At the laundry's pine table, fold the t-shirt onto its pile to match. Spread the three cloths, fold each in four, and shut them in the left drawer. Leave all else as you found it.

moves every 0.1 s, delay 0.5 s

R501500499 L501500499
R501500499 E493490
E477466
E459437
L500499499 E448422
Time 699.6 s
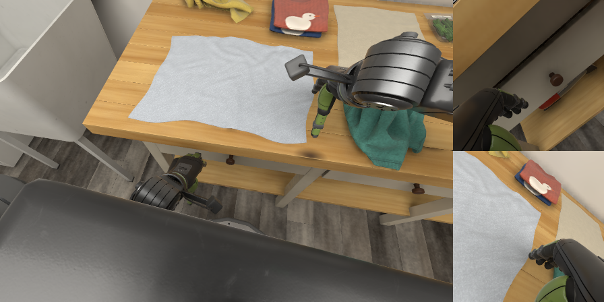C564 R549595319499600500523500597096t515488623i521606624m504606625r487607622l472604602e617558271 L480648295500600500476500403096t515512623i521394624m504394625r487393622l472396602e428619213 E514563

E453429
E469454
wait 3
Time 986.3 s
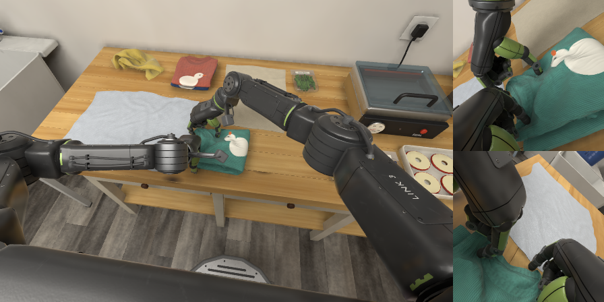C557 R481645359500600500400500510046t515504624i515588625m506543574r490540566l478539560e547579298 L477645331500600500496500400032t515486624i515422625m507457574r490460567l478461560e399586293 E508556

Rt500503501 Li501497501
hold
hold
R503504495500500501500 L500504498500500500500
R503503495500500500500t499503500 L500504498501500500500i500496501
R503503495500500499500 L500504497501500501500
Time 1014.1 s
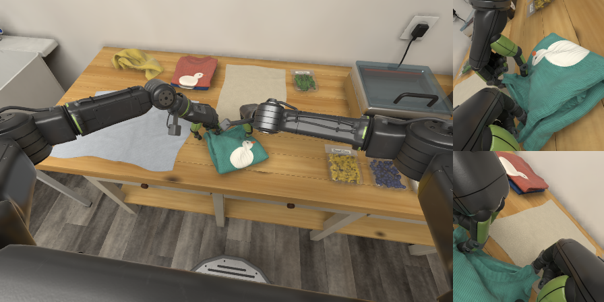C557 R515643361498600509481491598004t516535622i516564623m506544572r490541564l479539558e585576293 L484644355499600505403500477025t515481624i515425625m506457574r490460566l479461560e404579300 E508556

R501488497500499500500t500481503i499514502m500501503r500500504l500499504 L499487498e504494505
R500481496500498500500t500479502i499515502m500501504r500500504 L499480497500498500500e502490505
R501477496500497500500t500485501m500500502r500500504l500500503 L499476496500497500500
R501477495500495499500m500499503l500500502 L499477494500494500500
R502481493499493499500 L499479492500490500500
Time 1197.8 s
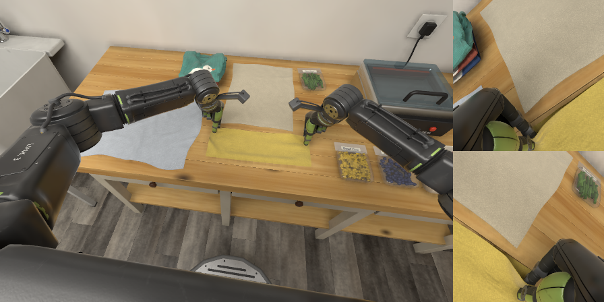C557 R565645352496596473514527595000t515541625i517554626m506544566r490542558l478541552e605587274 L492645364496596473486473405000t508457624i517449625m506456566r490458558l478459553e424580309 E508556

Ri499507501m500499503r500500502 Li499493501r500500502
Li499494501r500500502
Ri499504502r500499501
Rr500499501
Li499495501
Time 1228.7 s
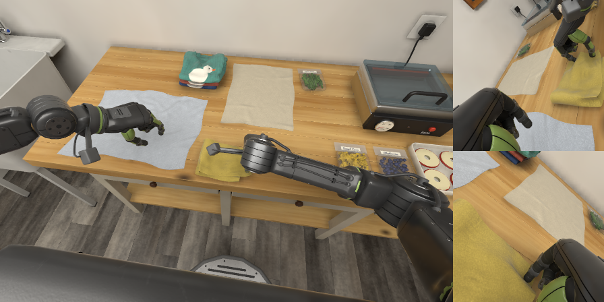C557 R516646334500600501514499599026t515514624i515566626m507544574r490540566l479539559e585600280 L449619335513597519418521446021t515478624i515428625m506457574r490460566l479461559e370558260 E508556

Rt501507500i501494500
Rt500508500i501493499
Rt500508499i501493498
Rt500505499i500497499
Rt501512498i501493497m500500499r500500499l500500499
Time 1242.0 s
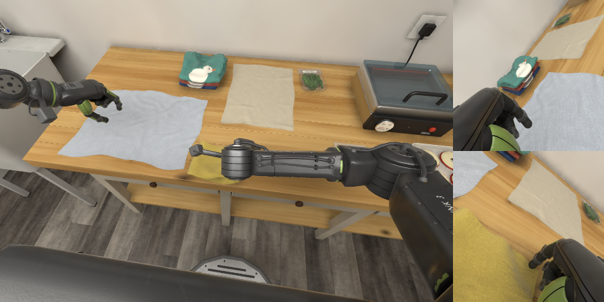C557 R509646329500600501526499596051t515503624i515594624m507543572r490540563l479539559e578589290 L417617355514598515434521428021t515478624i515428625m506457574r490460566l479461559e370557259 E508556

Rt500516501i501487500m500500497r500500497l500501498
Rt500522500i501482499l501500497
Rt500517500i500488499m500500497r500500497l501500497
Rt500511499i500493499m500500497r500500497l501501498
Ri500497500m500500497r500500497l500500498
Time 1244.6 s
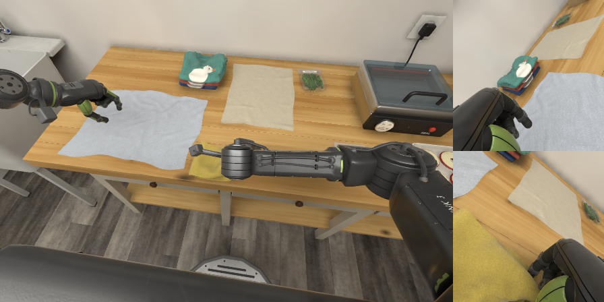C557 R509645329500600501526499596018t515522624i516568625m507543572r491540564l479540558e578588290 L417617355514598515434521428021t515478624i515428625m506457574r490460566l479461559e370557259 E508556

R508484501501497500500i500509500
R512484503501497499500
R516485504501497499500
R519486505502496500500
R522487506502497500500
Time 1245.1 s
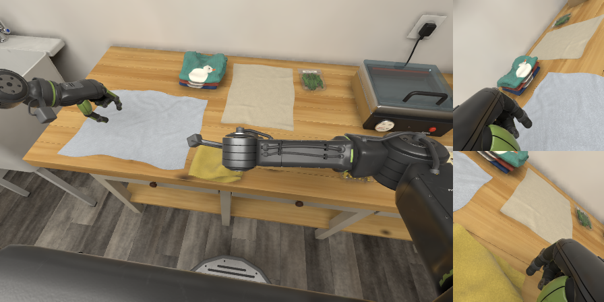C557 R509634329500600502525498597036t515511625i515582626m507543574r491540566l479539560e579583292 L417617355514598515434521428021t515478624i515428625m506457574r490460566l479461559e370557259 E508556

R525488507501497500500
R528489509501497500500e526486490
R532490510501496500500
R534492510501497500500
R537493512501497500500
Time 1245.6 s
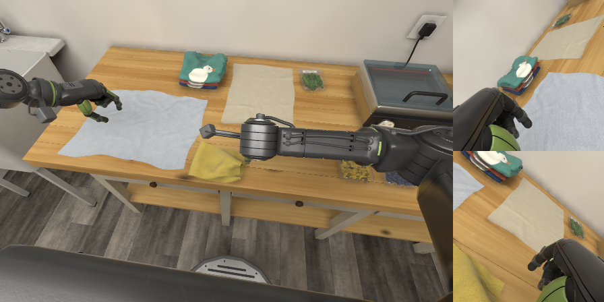C557 R517626332501600505519495598044t515506624i515587626m507543574r491540566l479540560e587578291 L417617355514598515434521428021t515478624i515428625m506457574r490460566l479461559e370557259 E508556

R539495512502497500500
R537497512502497500500
R532498510501497500500e516492486
R524499507
R517500504
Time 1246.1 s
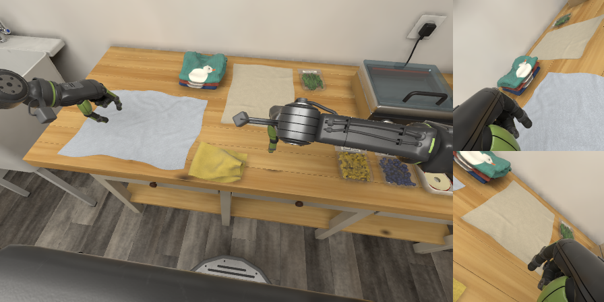C557 R533621338501600506513494599044t515506624i515587626m507543574r491540566l479540560e601572285 L417617355514598515434521428021t515478624i515428625m506457574r490460566l479461559e370557259 E508556

R508500501
R503500500
hold
hold
hold
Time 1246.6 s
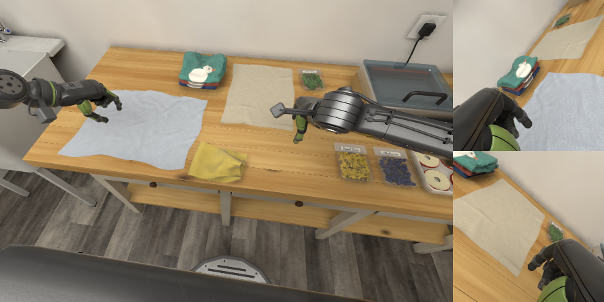C557 R549620345500600508508492599044t515506624i515587626m507543574r491540566l479540560e613568275 L417617355514598515434521428021t515478624i515428625m506457574r490460566l479461559e369557259 E508556

hold
hold
R499501498
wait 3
R501500500t500505500i500490500 L505500500500499501500t500506500i500494500
R501500502 L512500503500498501500
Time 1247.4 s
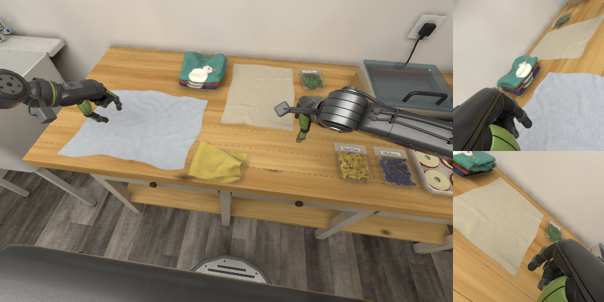C557 R550620345500600508508492599044t515506624i515587626m507543574r491540566l479540560e614568274 L417617355514598515434521428021t515478624i515428625m506457574r490460566l479461559e369557259 E508556

R501500504i500497500 L520500506499497500500i500496500
R502500506t500504500i500498500 L526500509499496500500
R502501508 L532501511499495501500e511509529
R502502509499501500500t500504500 L536501511498494501500e514506534
R502502509t500502500i500497500 L536501512498493501500e516507535
R503502509t501507500i501492499m500500498r500500498l500500498 L535502511499493501500
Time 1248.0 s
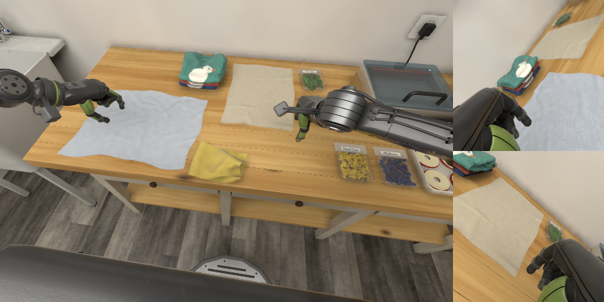C557 R550620346500600508509492599037t515510624i515580626m507543574r491540566l479540560e614568274 L419617356513598515435520427027t515482624i515423625m506457574r490460566l479461559e370557260 E508556

R503503508500501500500t500501500i500501500m499500500r499500500l500499500 L534503511499493501500
R502504508i500503500 L533503510498494501500
R502505508499501500500r500500501 L533504510498494500500
R502505509 L532505510499493500500
R502505509500501500500 L531505509499493501500
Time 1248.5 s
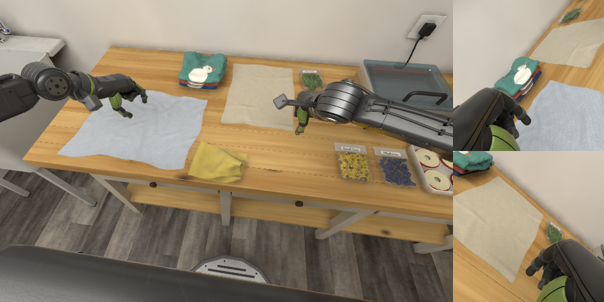C557 R551620351501600507509493599030t515515624i515576626m507543574r491540566l479540560e612568276 L437618363510599513443517420030t515484624i515422625m506457574r490460566l479461559e375560274 E508556

R502506508500501500500 L531505509498493501500
R502506508500501500500 L530506508498494501500
R502506508499501500500 L529507508498494501500
R502506508e490500509 L528507508499493501500
R502507508500501500500 L528507507499493501500
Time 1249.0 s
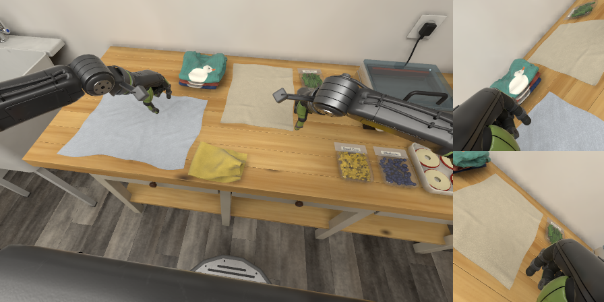C557 R552622356501600506511494599030t515516624i515577626m506543574r490540566l479539560e610568278 L452619368508599512452514414030t515484624i515422625m506457574r490460566l479461559e383564285 E508556

R503507509500501500500 L527507506498494501500
R502508508 L527508506498494501500
R502508508500501500500 L526508506499494501500
R502508508500501500500 L526509506499494501500e536505519
R502509508499501500500 L525509506498494501500
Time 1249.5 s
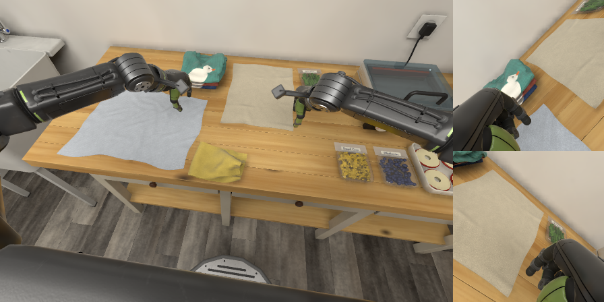C557 R553626361501600504512495599030t515515624i515578626m506543574r490540566l479539560e607569280 L468623374505599509462510408030t515484624i515422625m506457574r490460566l479461559e395569297 E508556

R502510508 L525510506498494501500
R502512509 L525515505498494501500
R503514509499500500500 L526519505498495500500
R502518508 L523524504498496500500
R502521507499501501500 L519527502498497500500
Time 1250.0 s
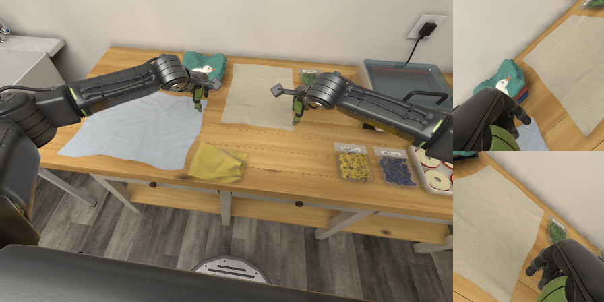C557 R554630367501600504514496599030t515515624i515578626m506543574r490540566l479539560e604571283 L482627378502600506473507404030t515484624i515422625m506457574r490460566l479461559e409572306 E508556

R500521503 L511525500499498501500
R500519500500500500500 L504521499
R499515498 L500516498500499500500
R499512498 L499511498
R500506498 L499506498
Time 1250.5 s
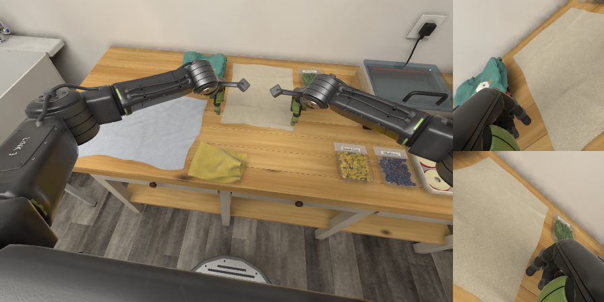C557 R555637372501600502515498599030t515515624i515578626m506543574r490540566l479539560e599574285 L495636382500600502483502402030t515484624i515422625m506457574r490460566l479461559e426577311 E508556

Rt500501500
Lt500500501
Rt500501500 L499502498500500500500
hold
Rt500506500i499495500 Lt500495500i500505500
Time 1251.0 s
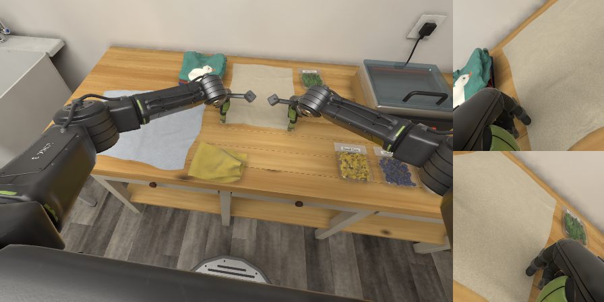C557 R555646374500600501515499599031t515515624i515577626m506543574r490540566l479539560e596579286 L499646382500600501485501401030t515484624i515422625m506457574r490460566l479461559e432582311 E508556

Rt500505500i500495500
Ri500495500 Li500505500
Rt500505500i500494500 Lt501495500i500505500
Ri500494500 Li500505500
Rt500505500i500494500 Lt501495500i500505500
Rt500505500i500493500 Lt500494500i500505500
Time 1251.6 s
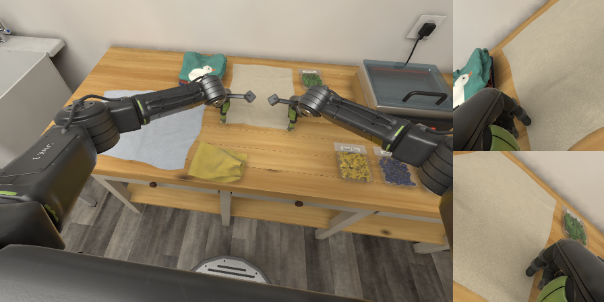C557 R556646374500600501515499599028t515516624i515576626m506543574r490540566l479539560e595579286 L499646383500600501485501401027t515483625i515425625m506457574r490460566l479461559e432582311 E508556

Rt500505500i500493500 Lt500494500i500505500
Rt500506500i500493500 Lt500494500i500506500
Rt501506500i501492500 Lt500494500i500506500
Rt500506499i501492499 Lt501493500i501506500
Rt500506499i501491499 Lt501493500i501506500
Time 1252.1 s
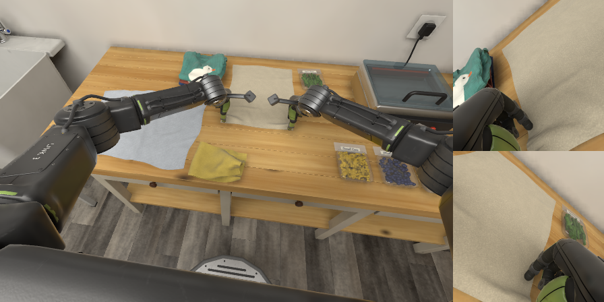C557 R556646375500600501515499599023t515519625i515569626m506543574r490540566l479539560e595579286 L499646383500600501485501401020t515479625i515432626m506457574r490460566l479461559e432582311 E508556

Rt500505500i501492499 Lt501493500i501506500
Ri501493499 Lt500493500i500506500
Rt500504500i501493499 Lt500493499i500506499
Rt500505500 Lt500493499i501507499
Rt500505500i500496499 Lt500493500i501506499
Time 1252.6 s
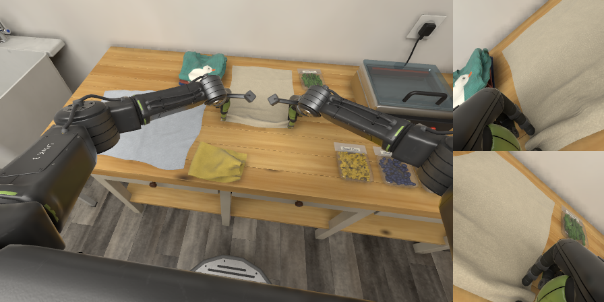C557 R556646375500600502515498599011t515526624i516560626m506543574r490540566l479539560e595579286 L499646383500600501485501401008t514471625i516440626m506457574r490460566l479461559e432582311 E508556

Rt500505500i500496499 Lt500494500
Rt500507500 Lt501494498
Rt500507500 Lt501487496i502512496m500500498r500500498l500500499
Rt500509499 Lt502481493i503518493m500500497r500500497l500500497
Rt500510499 Lt502478492i503520492m500500497r500500497
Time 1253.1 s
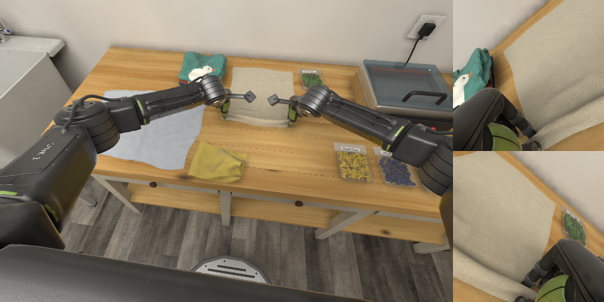C557 R556646374500600501515499599001t515531625i517551625m506543574r490540566l479539560e596579286 L499646383500600501485501401000t515464625i516447626m506457574r490460566l479461559e432582311 E508556

Rt500510499 Lm500500497r500500497l501499497
Rt501509498 Lt502477492i503520491m500500497r500500497
Rt502515495i502489496m501500498r500501498l500501498 Lm500500497r500500497l501499498
Rt502521492i503482493m501500497r500500497l501500497 Lm500500497r500500497l500500498
Rt503522491i504481492m500500497r500500497l501500497 Lm500500497l500500498
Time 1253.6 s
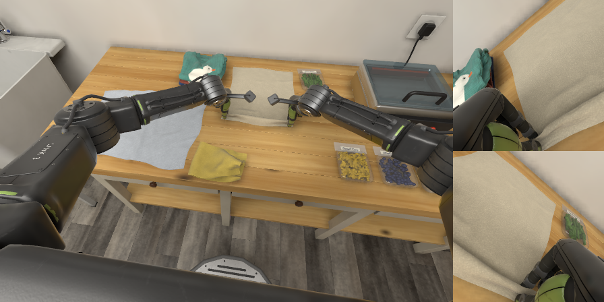C557 R556646375500600501515499599000t515535626i517550625m506543574r490540566l479539560e596579286 L499646383500600501485501401000t515463625i517449626m506456572r490460564l479461557e432582311 E508556

Rm500500497r500500497l501501497 Lm500500497r500499497l500500498
Rt503523492i503482492m500500497r500500497l501500497 Lm500500497l500499498
Rt503523492m500500497r500500497l500500498
Rm500500497r500500497l500500498 Lm500499498r499499499l500499499
Rm500500497r500500497l500500498
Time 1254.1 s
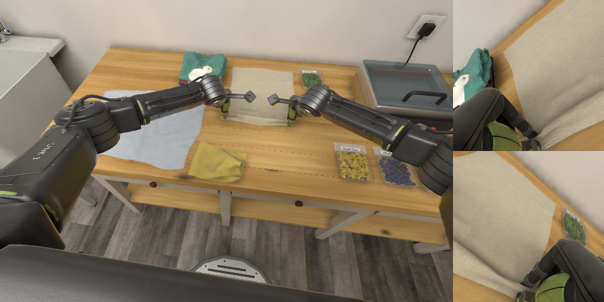C557 R556646375500600501515499599000t515537626i518550625m507543572r490540564l479539558e595579286 L499646383500600501485501401000t515462625i516448626m506456567r490460560l479460554e432582311 E508556

Rm500500497l500501498 Lm500499499r500499499
Rm500500497r499501498 Lr500499499
Rm500501498l500501499 Lr500498499
Rm500501498l500501499
Rm500501499r500501499
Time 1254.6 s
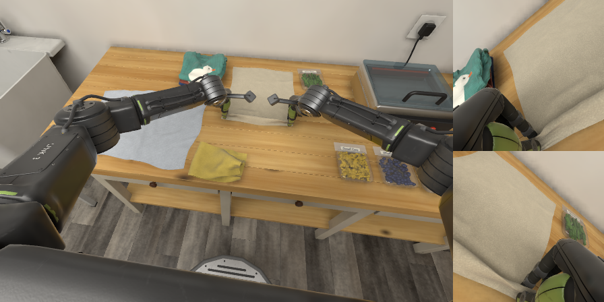C557 R555646375500600501515499599000t514537625i517550625m506543567r491540559l479539554e595579286 L499646383500600501485501401000t515462625i516448626m506456563r490459557l478459551e432582311 E508556

Rm500501499l500501499
Rr500502499
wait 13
R501501497 L498500497
R501498496 L498496496501500500500
R500491494502500499500e500495502 L499490495502500500500e501494503
R500484492 L499484493502500500500
R499480489503500500500 L499481490502500500500
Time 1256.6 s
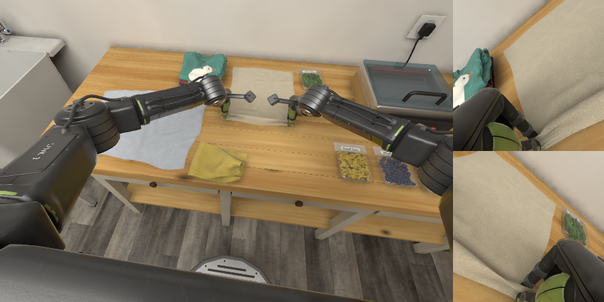C557 R555646375500600501515499599000t514537625i517550625m506545563r490543556l478542551e595579286 L499646383500600501485501401000t515462625i516448626m506455563r490457556l478459551e432582311 E508556

R498482488503500500500 L498482488503499500500
R498485486503499499500 L498484485503500500500
R498487484503499499500 L498487484503500499500
R498489481503500500500 L498489481503500499500
R497490478504500500500 L496490478504500500500
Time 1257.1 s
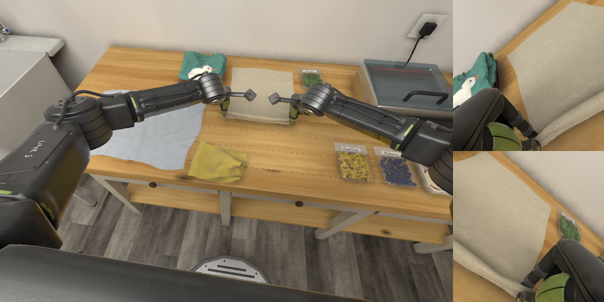C557 R556642372501600503515497599000t514537625i517550625m506545563r490543556l478542551e598576285 L498641381500600503485503401000t515462625i516448626m506455563r490457556l478459551e429580311 E508556

R496491477504500499500 L496491477504500500500
R496492476503500499500e506498495 L497493476503500500500
R496493476503500499500 L497493476503500499500
R497493476503500499500 L497493476503500499500
R496493477503500500500 L496493477503500500500e494499498
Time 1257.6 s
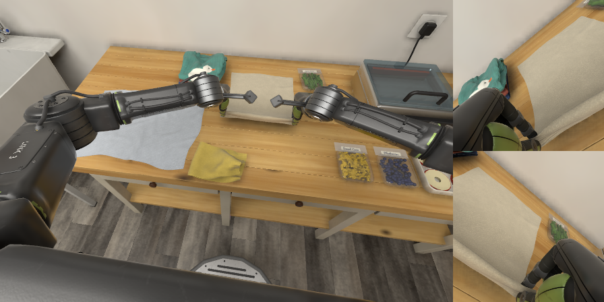C557 R555634364501600510514490598000t514537625i517550625m506545563r490543556l478542551e605574280 L497634373501600510485510402000t515462625i516448626m506455563r490457556l478459551e423578309 E508556

R496493478503500500500 L496493477503500500500e495499498
R497494478503500499500 L496493478503500500500e495499498
R497494477502500499500 L497493477502500500500
R496494478502500500500 L497494478502500500500
R496493478502500500500 L497495477502500500500
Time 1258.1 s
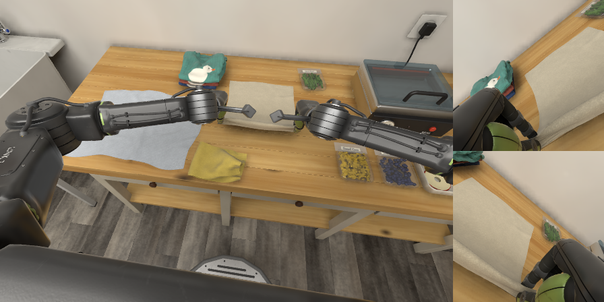C557 R553630353503599516514483598000t514537625i517550625m506545563r490543556l478542551e611574275 L496629361503599516486517402000t515462625i516448626m506455563r490457556l478459551e416579307 E508556

R496494477502500500500 L496495477502500500500
R497495478503500499500 L496494478502500500500
R497496480 L497495480502500500500
R497497483501500500500e501499499 L498497482502500500500
R498498487501500500500e500497501 L498498487
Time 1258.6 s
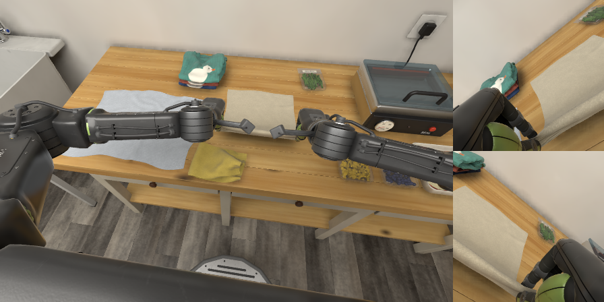C557 R551626341503598522514478597000t514537625i517550625m506545563r490543556l478542551e615575270 L494625349503598522486522403000t515462625i516448626m506455563r490457556l478459551e411580304 E508556

R498499491e498500502 L499499492501500500500
L500500495
L500500497
R499500498
hold
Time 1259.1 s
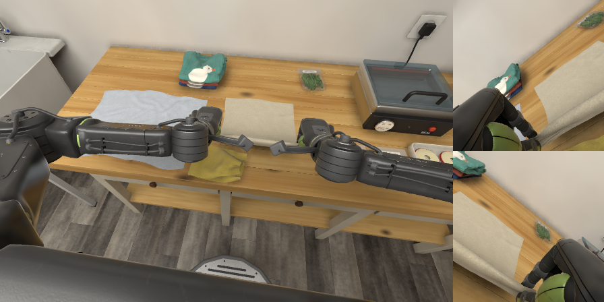C557 R550624332503597525514475596000t514537625i517550625m506545563r490543556l478542551e617575267 L492623340503597525486525404000t515462625i516448626m506455563r490457556l478459551e409581303 E508556

hold
R500500499
L499500499
L498500499
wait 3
R500500501 L500500501
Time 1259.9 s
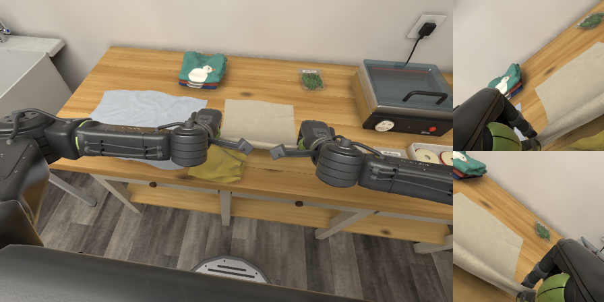C557 R550623331503597525514475596000t514537625i517550625m506545563r490543556l478542551e617575267 L492623339503597526486526404000t515462625i516448626m506455563r490457556l478459551e409581303 E508556

R500500505 L501500505499500500500
R501500510499500500500 L502500510
R502500513 L502500513499500500500e504493505
R503500517498500500500 L502500516498500500500
R503500519498500500500 L503500518498500500500
R503500520498500501500 L503500519498500500500
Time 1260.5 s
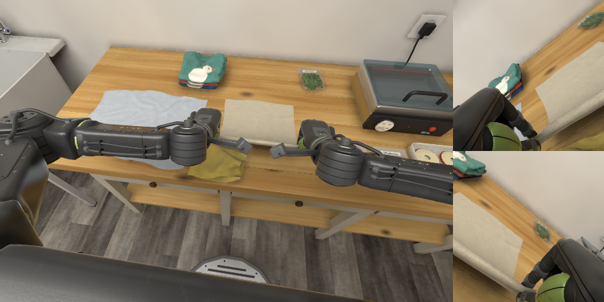C557 R550623332503597525514475596000t514537625i517550625m506545563r490543556l478542551e617575267 L492623340503597525486526404000t515462625i516448626m506455563r490457556l478459551e409581303 E508556

R503500519498500501500 L502501519498500501500
R503501519498500500500 L502501519498500500500
R503501519498500500500e491495513 L503501519498500500500
R503500518497500500500 L503500518497500500500
R503501518497500500500 L502500518497500500500
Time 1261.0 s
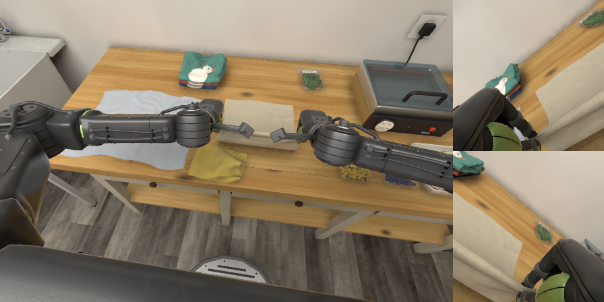C557 R551624340503598522514478597000t514537625i517550625m506545563r490543556l478542551e615574269 L493623349503598522486522403000t515462625i516448626m506455563r490457556l478459551e410579304 E508556

R503502519497500501500 L502502519497500500500
R503504519496500501500 L503504519496500501500e515495508
R503505519495500501500 L503505518495500501500
R503506519495499501500 L502506519495500501500
R503507518495499501500 L502508518495500500500
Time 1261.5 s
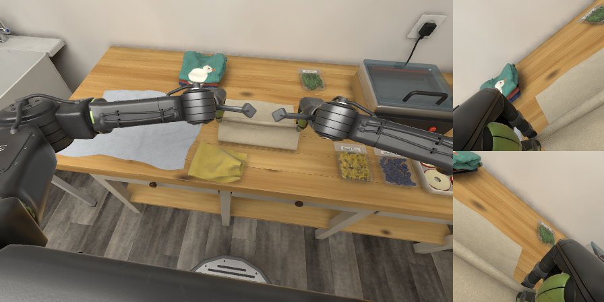C557 R553624351503599517514483598000t514537625i517550625m506545563r490543556l478542551e613571274 L495624359502599517486517402000t515462625i516448626m506455563r490457556l478459551e413577306 E508556

R503509517496500500500 L502509518496500500500
R503510517496500500500 L502510517496500501500
R503510517495500501500 L502510517495500501500
R502510516495500501500 L502509516495499500500
R502510515495500500500 L502510515496499500500
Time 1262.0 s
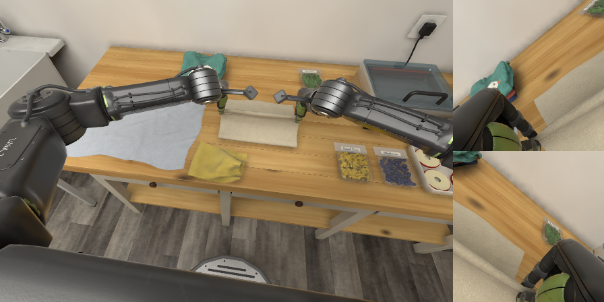C557 R554627362501600508513492599000t514537625i517550625m506545563r490543556l478542551e608571279 L496627370501600508486508401000t515462625i516448626m506455563r490457556l478459551e419575309 E508556

R502511515495500500500e475500517 L502511514496500501500
R502511514496500501500 L501512514495500501500
R502513513496500501500 L501513514495500500500
R502514512495500501500 L501514512496500500500
R501513510496500500500 L501513509496500501500
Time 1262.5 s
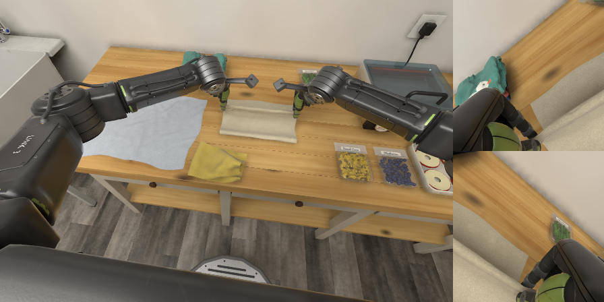C557 R556632371500600499514501599000t514537625i517550625m506545563r490543556l478542551e601572284 L498632379500600499487499401000t515462625i516448626m506455563r490457556l478459551e427575312 E508556

R501510507497500500500 L500511507497500501500
R501508504497500500500 L500507504498500500500
R500505501 L500505501499500500500
hold
R500500497500500500500
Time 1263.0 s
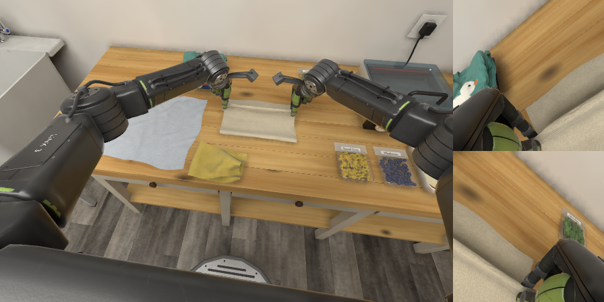C557 R557639380498599489513511599000t514537625i517550625m506545563r490543556l478542551e591572290 L499639387499599489487489401000t515462625i516448626m506455563r490457556l478459551e438577313 E508556

R500499497 L498499496500500500500
hold
Lt502479492
Rt502512495i501492496m500499502r500499502l500499501 L499499497t502489496i502510496m500501503r500501502l500500501
Rt501493499i499512501m500499506r500499503l501499503 Lt501508499i500490500m500501506r500501504l501502505
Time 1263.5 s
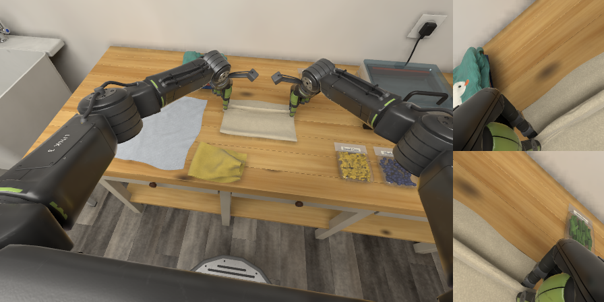C557 R558643382498599486513514598000t514537625i517550625m506545563r490543556l478542551e585574293 L499642390498599486486486402000t515462625i516448626m506455563r490457556l478459551e445577313 E508556

Rt501480499i498525500m500498508r500498508l501498507 Lt500521499i498474500m500502508r500504507
Rt501477500i498527500m500499506r500499505l500499504 Lt500524499i498474499m500501508r500502507l500502506
Rt500484500i499517500 Lt500516499i499483499m500501504r500501505
Rt500494500i500506500m500500502r500500502l500500502 Lt500506500i500495500m500499503r500500502l500500503
Rm500501503 Lr500500502
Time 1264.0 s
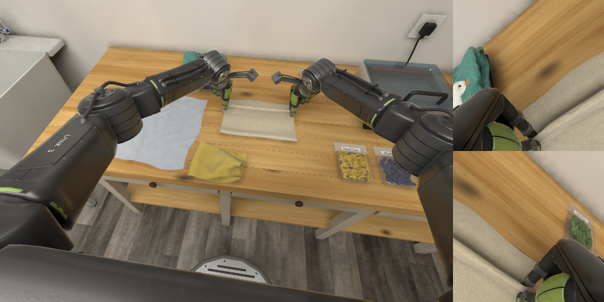C557 R558643382498599486513514598000t514538625i517551625m506544564r490542557l478541551e584574293 L499642390498599486486486402000t515462625i517448626m506456564r490457557l478459552e445577313 E508556

Rr500500502 Li500501500r500500501
Rr500500502l501500501 Lt500499500
hold
hold
Rl500499501
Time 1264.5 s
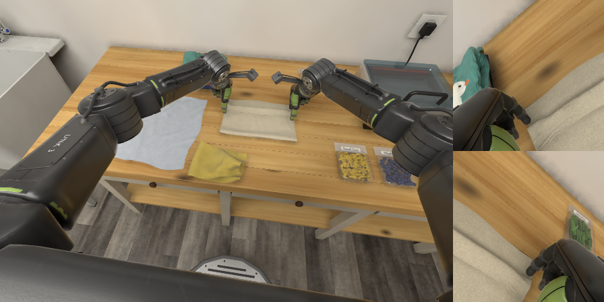C557 R558643382498599486513514598030t515515625i515578626m506543572r490541564l478540558e584574293 L499642390498599486486486402031t515485624i515421625m507457574r490460565l478461559e445577313 E508556

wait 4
R499498497 L499498497
hold
hold
hold
R499499496501500500500t500512500i500487500 L500499495t500488500i500511500
R499499496502500500500 L500499494501500500500
R499499494503500500500t500512500i500486500 L500499493503500500500t500489500i500512500
R499499493503500499500t500505500 L501499492504499500500t500498499i500504499
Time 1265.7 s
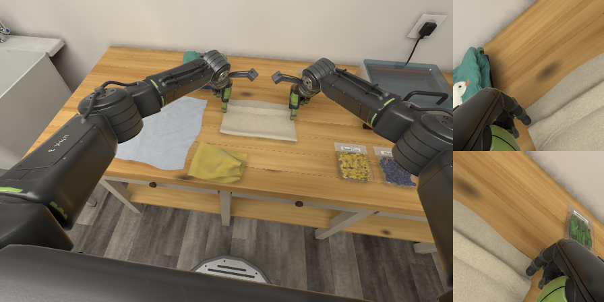C557 R558642382498599486513514598031t515515625i515578626m506544574r490540566l479539560e584574293 L499642390498599486486486402030t515484624i515422625m507456574r490460566l478461559e445577313 E508556

R498500493504500499500t500504500 L502499492504499499500t501484495i502517495m500500498r500500498l500500499
R497500493505500499500t501503499i501496499 L502499491504500499500t500497500i500503500m499500500r500500501l501500500
R498500493505500499500t500503499i500500499 L502500491505500500500m500500501r500500501e502501500
R497499493505500500500t500502500 L503500491505500500500i499495502m500500501r500500501l500500501
R498499493504500500500 L502499492504500499500t502485495i503516494m500500498r500499498l500500499
R497500493503499499500 L502500492503500499500t500499500i500499500m499500500r499500500l500500501
